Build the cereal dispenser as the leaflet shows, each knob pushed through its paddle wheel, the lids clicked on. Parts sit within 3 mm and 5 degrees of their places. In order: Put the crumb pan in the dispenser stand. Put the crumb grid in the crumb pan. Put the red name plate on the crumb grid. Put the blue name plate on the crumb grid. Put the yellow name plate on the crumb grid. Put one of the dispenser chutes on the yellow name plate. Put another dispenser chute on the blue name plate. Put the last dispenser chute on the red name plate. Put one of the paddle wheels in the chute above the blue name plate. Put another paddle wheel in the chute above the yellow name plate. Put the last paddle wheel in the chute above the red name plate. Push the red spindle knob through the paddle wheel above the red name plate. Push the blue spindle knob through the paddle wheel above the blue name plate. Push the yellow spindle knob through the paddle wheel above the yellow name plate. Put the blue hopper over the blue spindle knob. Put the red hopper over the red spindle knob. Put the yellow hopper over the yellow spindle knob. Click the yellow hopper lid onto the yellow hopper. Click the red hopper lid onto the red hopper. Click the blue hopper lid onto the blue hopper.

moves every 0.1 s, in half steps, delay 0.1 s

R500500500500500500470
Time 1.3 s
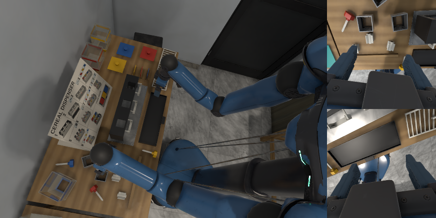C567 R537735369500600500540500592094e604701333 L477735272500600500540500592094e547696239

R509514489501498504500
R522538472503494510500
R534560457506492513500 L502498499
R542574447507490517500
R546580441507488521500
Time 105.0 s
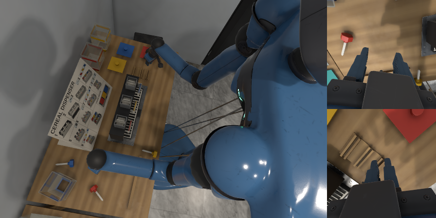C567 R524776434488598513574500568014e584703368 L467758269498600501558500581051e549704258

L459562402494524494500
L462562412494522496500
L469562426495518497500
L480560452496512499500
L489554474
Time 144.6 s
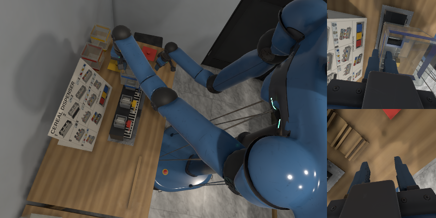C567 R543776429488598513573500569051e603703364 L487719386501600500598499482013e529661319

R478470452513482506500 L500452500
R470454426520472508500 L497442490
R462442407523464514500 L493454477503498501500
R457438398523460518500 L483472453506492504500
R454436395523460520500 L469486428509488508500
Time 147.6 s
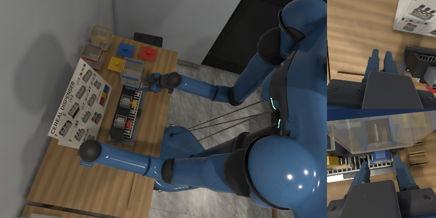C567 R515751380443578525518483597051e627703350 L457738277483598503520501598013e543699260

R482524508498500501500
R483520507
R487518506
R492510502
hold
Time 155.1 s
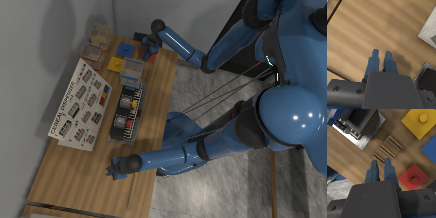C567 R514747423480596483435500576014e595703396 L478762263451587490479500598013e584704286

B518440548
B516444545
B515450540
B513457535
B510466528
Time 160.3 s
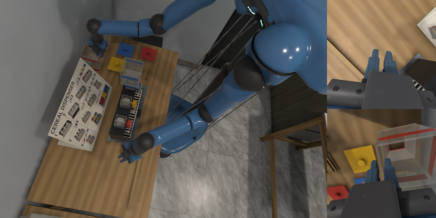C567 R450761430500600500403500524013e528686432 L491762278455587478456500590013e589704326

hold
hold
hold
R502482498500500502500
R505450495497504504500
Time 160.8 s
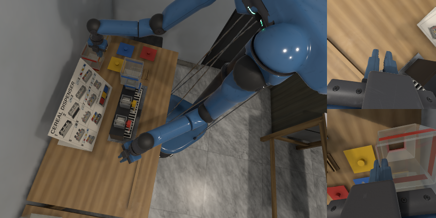C567 R450759430500600500403500524002e529687432 L491762278456587478456500590013e589704326

R510426485496514512500
R522416473493526519500
R532414464490534527500
R537404459489540533500
R539398453491544535500
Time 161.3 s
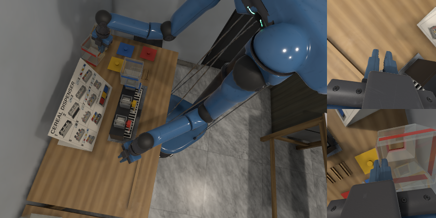C567 R455739423482598496412486544002e542695431 L491762278456587478456500590013e589704326

R540398449493548535500
R537402441493548533500
R533410426492544529500
R529422413489542523500
R523436400485538516500
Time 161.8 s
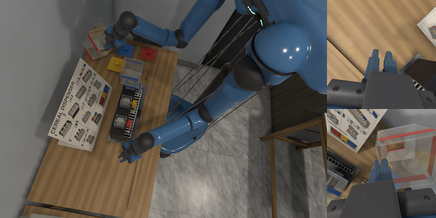C567 R467711404452588505450469581002e559701425 L491762278456587478456500590013e589704326

R519446390482534511500
R516456383481530507500
R514464381481528503500
R512470378482528501500
R512476378482526497500
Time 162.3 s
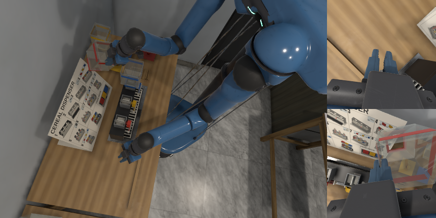C567 R471701375449586505476480595002e554697413 L491762278456587478456500590013e589704326

R514484379483524493500
R516492379483524489500
R520502380487524482500
R526512381488524472500
R532524381490524462500
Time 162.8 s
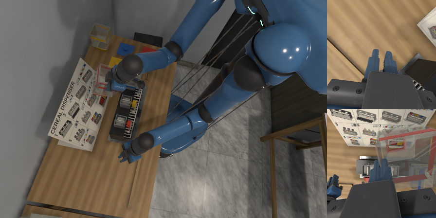C567 R475699342462592504500496600002e545686393 L491762278456587478456500590013e589704326

R535534388492522458500
R535536404494518461500
R529536426493514467500
R519542454493508477500
R509542479498504490500
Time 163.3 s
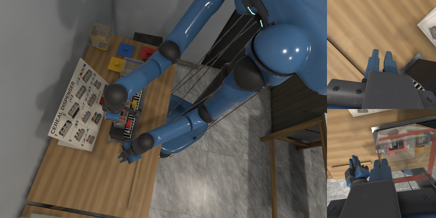C567 R484711314498600501518499598002e535665375 L491762278456587478456500590013e589704326

R503526496499502496500
hold
R500498502
hold
R502500500
R502502500502500500500
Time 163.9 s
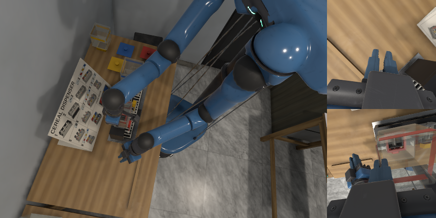C567 R485714314500600500519500598002e535665375 L491762278456587478456500590013e589704326

R502506502
R502512502
R502516500
R502516500
R504514501
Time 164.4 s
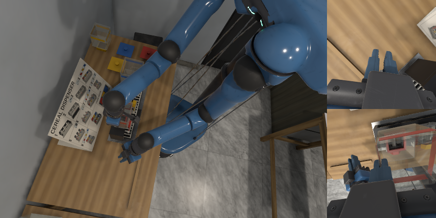C567 R485718314500600501519499598002e535666375 L491762278456587478456500590013e589704326

R502508500
hold
R500498500
hold
R502500500500500500511
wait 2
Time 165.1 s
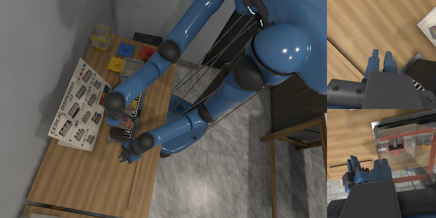C567 R485719314500600501519499598002e535666375 L491762278456587478456500590013e589704326

hold
R500492500
R500464500
R497442504
R492448515500498502500
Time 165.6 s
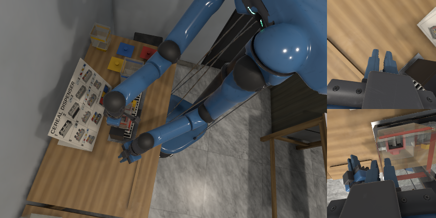C567 R485714314500600501519499598013e535665375 L491762278456587478456500590013e589704326

R481466532501496504500
R463486559501492506500
R447498585501486508500
R440504600503484509500
R441508608503480509500
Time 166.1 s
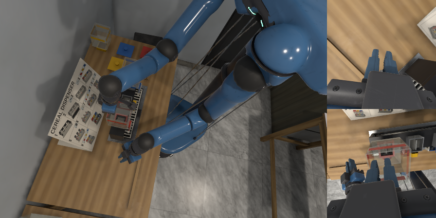C567 R476708329494600501510500599013e533673385 L491762278455587478456500590013e589704326

R447516611503476505500
R453524610504474501500
R461534611507470497500
R467540612507466495500
R473542613507466493500
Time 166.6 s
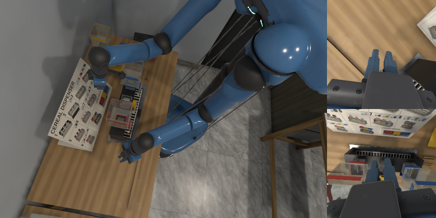C567 R463715360493600502485497599013e531681402 L491762278455587478456500590013e589704326

R478542616507466491500
R482540617510464489500
R486538617510464487500
R490536620510464485500
R494536620510462485500
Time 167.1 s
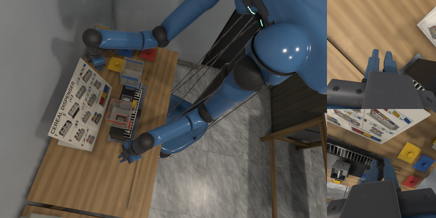C567 R457726393501600508452493587013e530685415 L491762278455587478456500590013e589704326

R494534620513460484500
R496532623515458482500
R497528625517456480500
R499526625519456481500
R497524627521454481500
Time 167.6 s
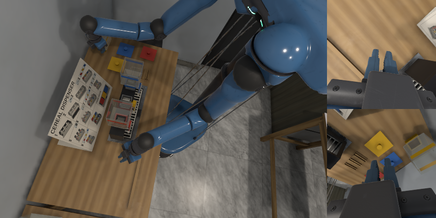C567 R456735424512597522424495564013e528685424 L491762278455587478456500590013e589704326

R497524625523454481500
R498526619522458485500
R498532605520464489500
R501538577515476494500
R503538549508488499500
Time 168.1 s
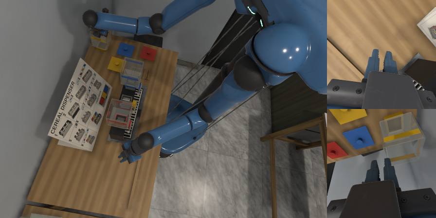C567 R456743457514589544404500529013e528686432 L491762278455587478456500590013e589704326

R503524523
hold
hold
hold
hold
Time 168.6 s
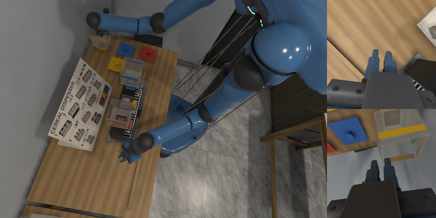C567 R456749464512587548403500524013e529687434 L491762278455587478456500590013e589704326

R500502500
R503516509
R504528515502498500500
R504530517
R504528517
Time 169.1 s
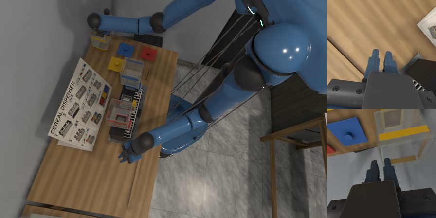C567 R457753465511586549403500523013e528686435 L491762278455587478456500590013e589704326

R504526515
R504522513
R501512508
hold
hold
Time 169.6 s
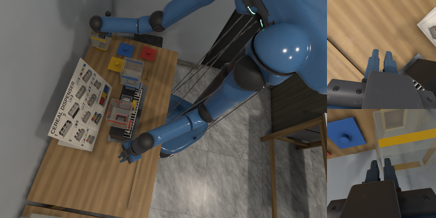C567 R457758469511586549403500523013e528686436 L491762278455587478456500590013e589704326

hold
R502500498500500500486
hold
hold
hold
hold
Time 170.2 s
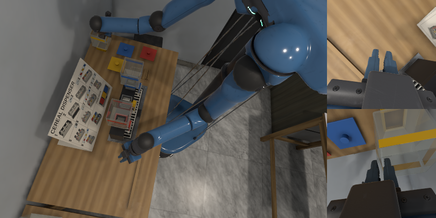C567 R458758469511586549403500523003e528686436 L491762278455587478456500590013e589704326

hold
R500482498498504500500
R499452492494512499500
R497436477486528498500
R498440457474550496500
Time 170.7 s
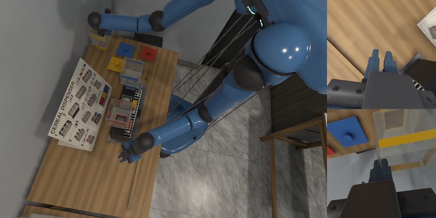C567 R458752467515588545405502530002e528686436 L491762278456587478456500590013e589704326

R495442441464570497500
R491440428455584501500
R486436421452592509500
R479432422451594517500
R479428422454596523500
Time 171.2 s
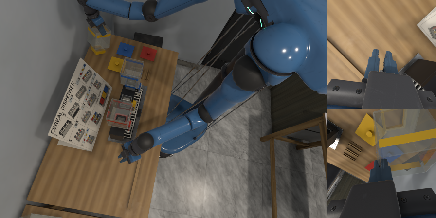C567 R454734447523596484454525585002e520679443 L491762278456587478456500590013e589704326

R479424422460596526500
R482418418466596525500
R484410417470598526500
R490406416472594522500
R500402417473588518500
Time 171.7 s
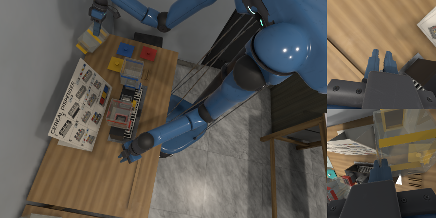C567 R449711425469586459527550582002e540693439 L491762278456587478456500590013e589704326

R507402416476582515500
R507408414480574511500
R506420408481566507500
R503434397479560503500
R501450389480550499500
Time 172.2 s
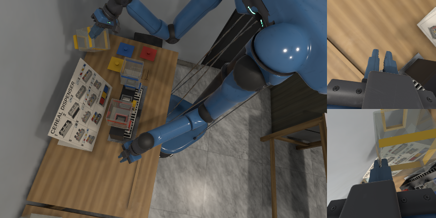C567 R451688400439575477566565537002e546696425 L491762278456587478456500590013e589704326

R499464385481540495500
R500478381479534491500
R508492380476530486500
R524510392475524478500
R543528414473518468500
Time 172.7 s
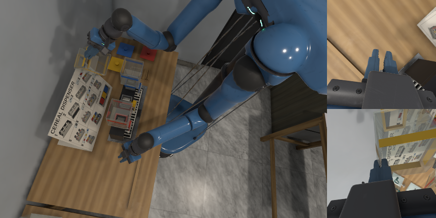C567 R453684367442579481581559499002e540690409 L491762278456587478456500590013e589704326

R564546439470514457500
R585566462465508448500
R596576482464502444500
R593576498467500449500
R574570503474498460500
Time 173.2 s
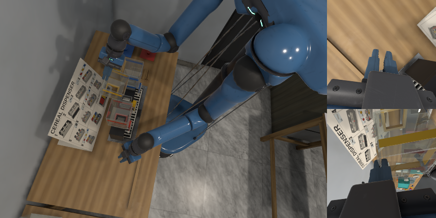C567 R475702357480588458597513481002e546694413 L491762278456587478456500590013e589704326

R544562505484498475500
R520544503494498489500
R506520501
R502504500
hold
